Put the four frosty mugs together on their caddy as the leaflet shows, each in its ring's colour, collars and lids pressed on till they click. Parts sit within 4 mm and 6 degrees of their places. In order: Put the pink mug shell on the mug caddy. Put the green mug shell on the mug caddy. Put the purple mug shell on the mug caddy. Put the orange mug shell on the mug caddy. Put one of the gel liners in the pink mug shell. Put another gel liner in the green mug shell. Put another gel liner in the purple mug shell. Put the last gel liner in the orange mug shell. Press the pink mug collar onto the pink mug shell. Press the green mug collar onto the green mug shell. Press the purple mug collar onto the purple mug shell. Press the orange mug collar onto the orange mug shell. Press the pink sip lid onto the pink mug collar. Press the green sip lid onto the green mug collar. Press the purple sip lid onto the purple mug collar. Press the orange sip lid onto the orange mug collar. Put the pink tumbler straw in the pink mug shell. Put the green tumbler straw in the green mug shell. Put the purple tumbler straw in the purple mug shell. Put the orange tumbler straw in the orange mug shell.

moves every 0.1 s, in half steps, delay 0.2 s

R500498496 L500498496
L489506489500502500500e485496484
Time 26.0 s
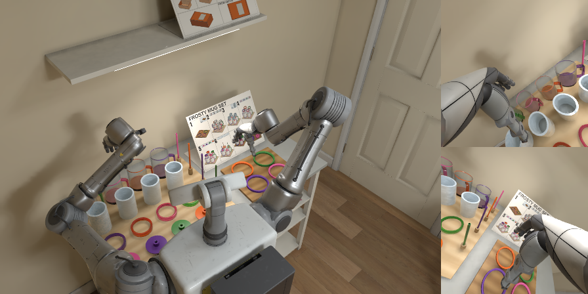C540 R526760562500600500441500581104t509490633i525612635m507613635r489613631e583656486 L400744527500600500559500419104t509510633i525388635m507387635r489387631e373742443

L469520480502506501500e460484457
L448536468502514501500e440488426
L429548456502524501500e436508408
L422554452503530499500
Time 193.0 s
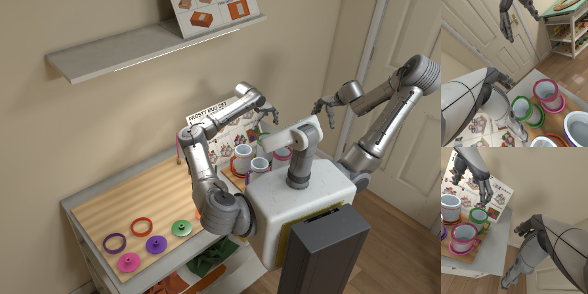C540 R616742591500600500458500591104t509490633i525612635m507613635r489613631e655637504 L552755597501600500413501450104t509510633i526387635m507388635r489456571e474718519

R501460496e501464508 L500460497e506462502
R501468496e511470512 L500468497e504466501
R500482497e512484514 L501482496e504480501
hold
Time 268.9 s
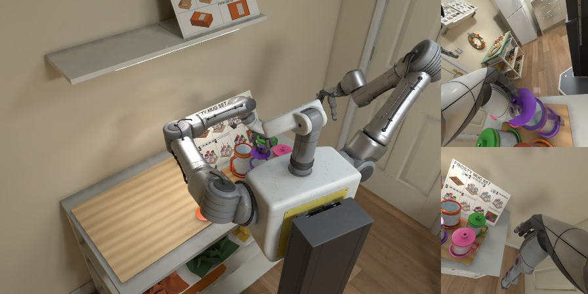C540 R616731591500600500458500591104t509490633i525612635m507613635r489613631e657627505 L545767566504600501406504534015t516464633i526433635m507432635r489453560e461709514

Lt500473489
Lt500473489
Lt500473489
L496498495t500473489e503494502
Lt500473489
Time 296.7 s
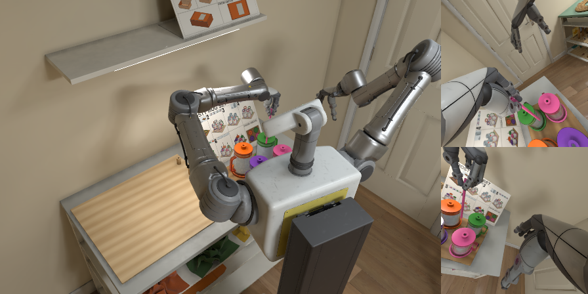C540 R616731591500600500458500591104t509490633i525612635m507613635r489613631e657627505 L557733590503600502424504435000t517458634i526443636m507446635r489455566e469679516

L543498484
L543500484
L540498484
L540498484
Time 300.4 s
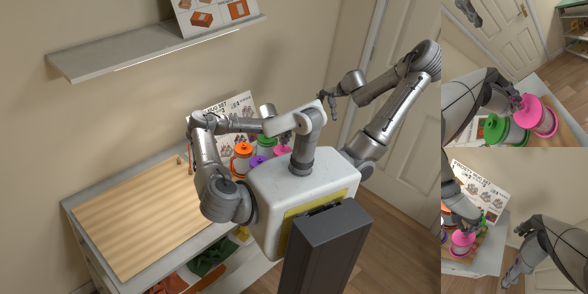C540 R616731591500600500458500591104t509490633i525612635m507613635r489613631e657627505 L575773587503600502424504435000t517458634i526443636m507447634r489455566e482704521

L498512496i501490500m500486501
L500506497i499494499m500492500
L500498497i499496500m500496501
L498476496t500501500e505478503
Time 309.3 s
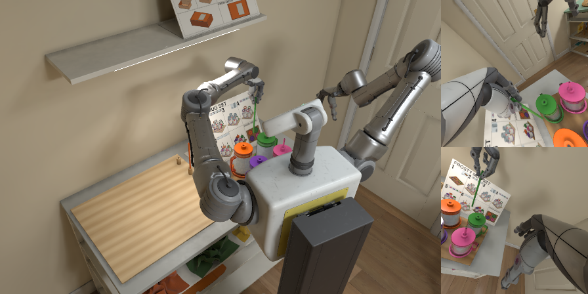C540 R616731591500600500458500591104t509490633i525612635m507613635r489613631e657627505 L541732614503600501423503436000t517458634i526442636m507447636r489456567e479681519

hold
Lt499497499
hold
Lt499497499
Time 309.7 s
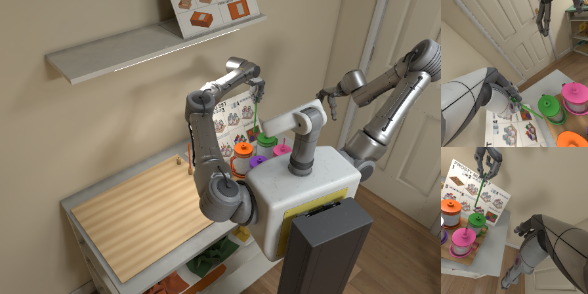C540 R616731591500600500458500591104t509490633i525612635m507613635r489613631e657627505 L541733615502600502424503435000t517458634i526442636m507447636r489456567e481682520

Lt499497499
Lt499497499
Lt499497499
Lt499497499
Lt499497499
Lt499497499
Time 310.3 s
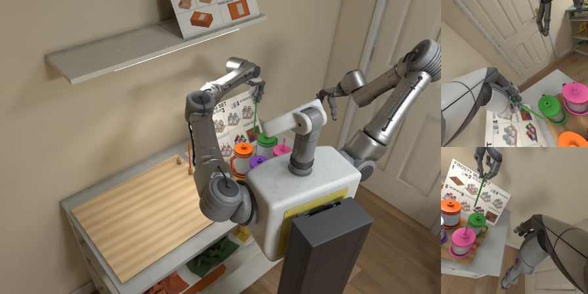C540 R616731591500600500458500591104t509490633i525612635m507613635r489613631e657627505 L541733615502600502424503435000t517458634i526442636m507447636r489456567e481682520

L501498496t499497499
L507498493t499497499
L517498493t499497499
L527498490t499497499m500501499
L534498490t499497499
L537498489t499497499
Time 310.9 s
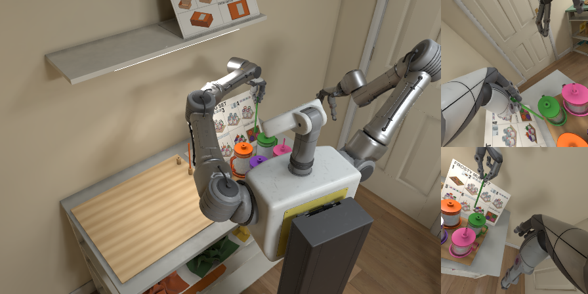C540 R616731591500600500458500591104t509490633i525612635m507613635r489613631e657627505 L544733615502600502424503435000t517458634i526442636m507447636r489456567e483682520

L537498489t499497499
L534498490t499497499
L532498489t499497499
L524498490t499497499
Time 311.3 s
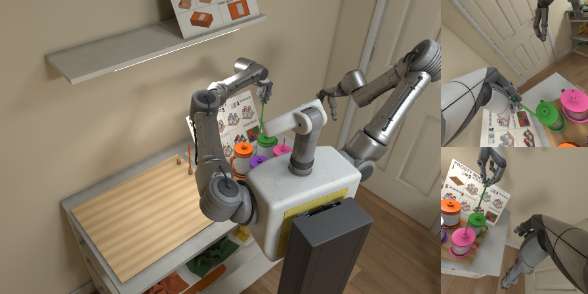C540 R616731591500600500458500591104t509490633i525612635m507613635r489613631e657627505 L550733614502600502424503435000t517458634i526442636m507447635r489456567e486681521

L517498493t499497499
L509502494t499497499
L502506497t499497499
L500508497t499497499
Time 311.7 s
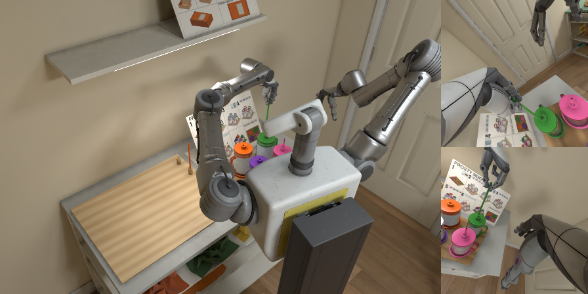C540 R616731591500600500458500591104t509490633i525612635m507613635r489613631e657627505 L557733613502600502424503435000t517458634i526442636m507447635r489456567e489681521

L500508500t498497499
L500510500t498497499
L501510498t498497499
L500510497t498497499
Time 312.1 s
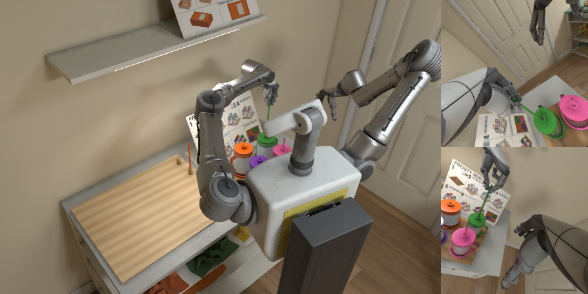C540 R616731591500600500458500591104t509490633i525612635m507613635r489613631e657627505 L557735613502600502424503435000t517458634i526442636m507447635r489456567e490683522

L498512496e510508502
L498510496e510502500
Le510504502
hold
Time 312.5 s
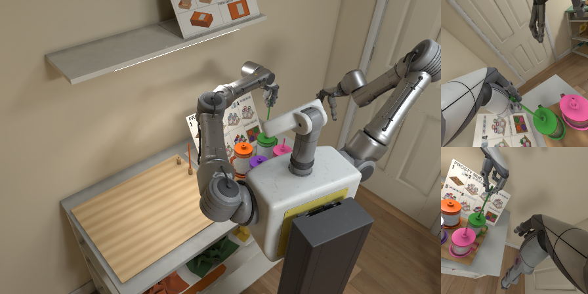C540 R616731591500600500458500591104t509490633i525612635m507613635r489613631e657627505 L557738614502600502424503435000t517458634i526442635m507448635r489456567e491684522

hold
L499488494
L498478499
L496480509
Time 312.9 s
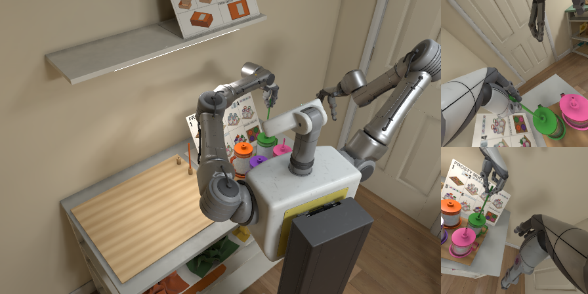C540 R616731591500600500458500591104t509490633i525612635m507613635r489613631e658627505 L557738614502600502424503435000t517458634i526442635m507448635r489456567e491684522

L495488521
L494492530
L494494533
L495498521
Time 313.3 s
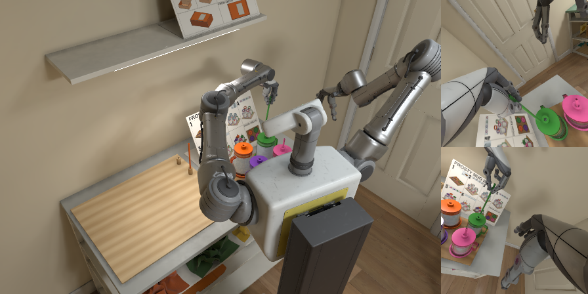C540 R616731591500600500458500591104t509490633i525612635m507613635r489613631e658627505 L556735618503600502424503435000t517458634i526442636m507448635r489456567e499685522

L498502503e583514492
Le539508496
hold
hold
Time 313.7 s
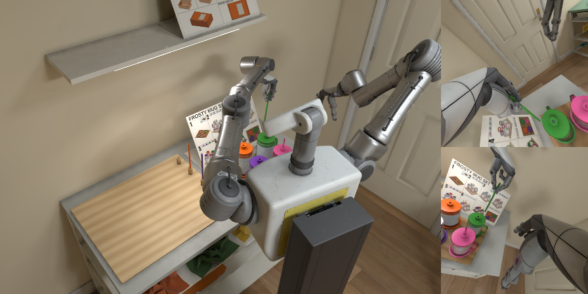C540 R616731591500600500458500591104t509490633i525612635m507613635r489613631e657627505 L556735623503600502424503436000t517458634i526442636m507448635r489456567e514687522

hold
L498498489
hold
L502488490503500500500e476498503
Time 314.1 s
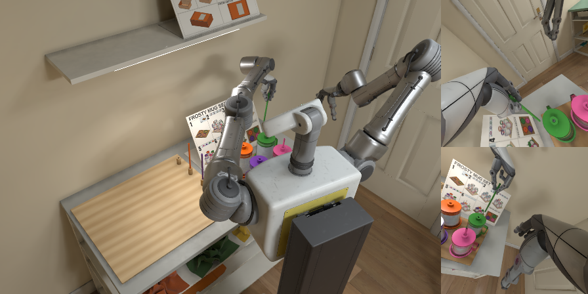C540 R615731591500600500458500591104t509490633i525612635m507613635r489613631e657627505 L556735623503600502424503435000t517458634i526442636m507448635r489456567e516687521

L504488481e432486506
L501504464500500500500e406480505
L498512454e416484502
L504506456e442488499
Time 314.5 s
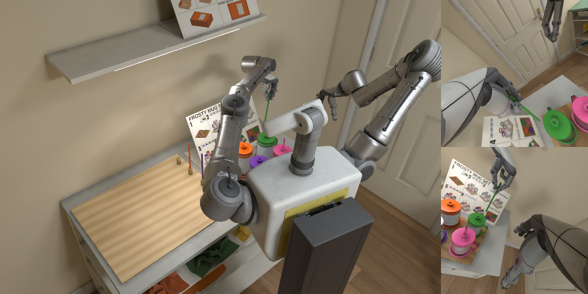C540 R616731591500600500458500591104t509490633i525612635m507613635r489613631e657627505 L557734622502600503424504436000t517458634i526442636m507448635r489456567e509686522

L511500459
L510500465
L507500473
L501500481
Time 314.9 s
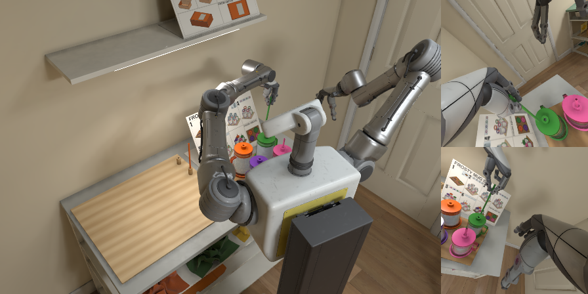C540 R616731591500600500458500591104t509490633i525612635m507613635r489613631e657627505 L558736614502600503424503435000t517458634i526442636m507448635r489456567e491680521

hold
L497498493498500499500
hold
hold
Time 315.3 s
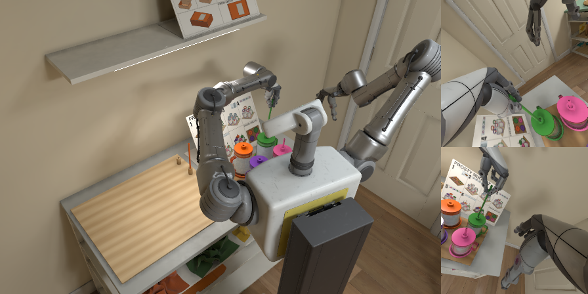C540 R616731591500600500458500591104t509490633i525612635m507613635r489613631e657627505 L559736611502600503424503435000t517458634i526442636m507448635r489456567e489680521

hold
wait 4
L502498494
L503498492
L503498492
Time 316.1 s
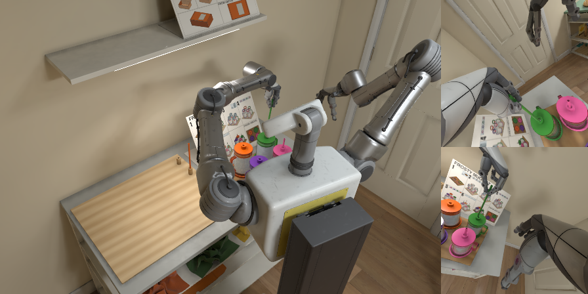C540 R616731591500600500458500591104t509490633i525612635m507613635r489613631e657627505 L559736611502600502424503435000t517458634i526442636m507448635r489456567e489680521

L503498492
hold
L501500496
L500504497
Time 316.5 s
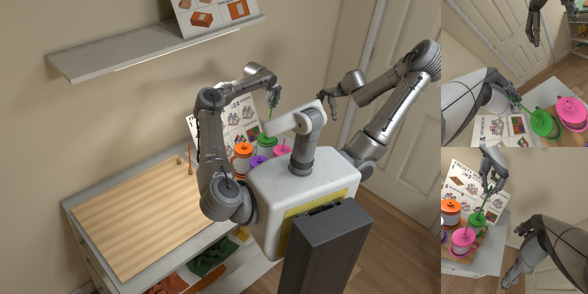C540 R616731591500600500458500591104t509490633i525612635m507613635r489613631e657627505 L560736610502600502424503435000t517458634i526442636m507448635r489456567e489679521

L498508499
L498508499
L500510500
L501510498
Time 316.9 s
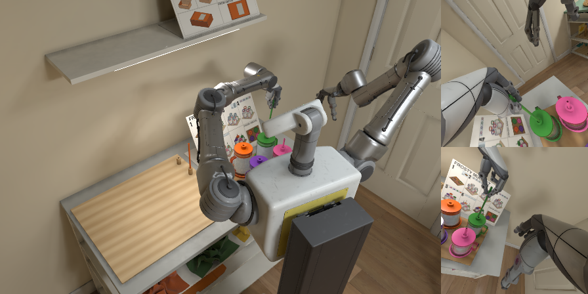C540 R616731591500600500458500591104t509490633i525612635m507613635r489613631e657627505 L560738611502600502424503435000t517458634i526442636m507448635r489456567e490681521

L500512497
hold
hold
hold
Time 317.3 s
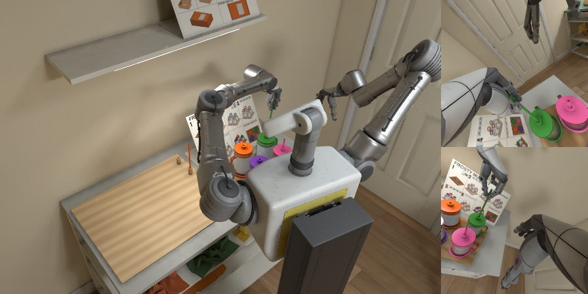C540 R616731591500600500458500591104t509490633i525612635m507613635r489613631e657627505 L560740611502600502424503435000t517458634i526442636m507448635r489456567e490682522

hold
L496508495
L492520497
L487528498
L485530497e499518502
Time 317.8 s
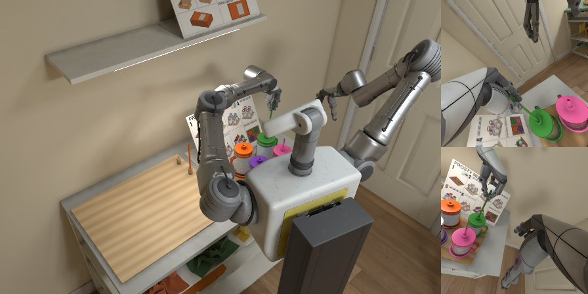C540 R616731591500600500458500591104t509490633i525612635m507613635r489613631e657627505 L560741611502600502424503435000t517458634i526442636m507448635r489456567e490683522

L488538496e502520501
L491546496
L495560497
L498566496
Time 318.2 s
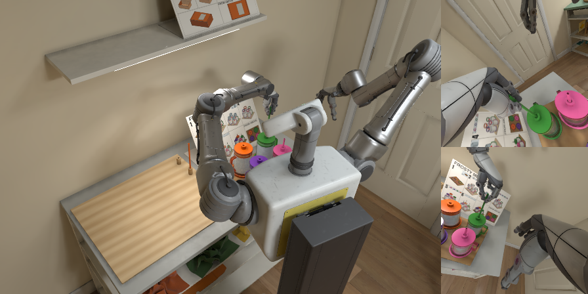C540 R616731591500600500458500591104t509490633i525612635m507613635r489613631e657627505 L557750612502600502424503435000t517458634i526442636m507448635r489456567e488688522

L499568494
L499560494
L498548496e516530501
L498536496e516526501
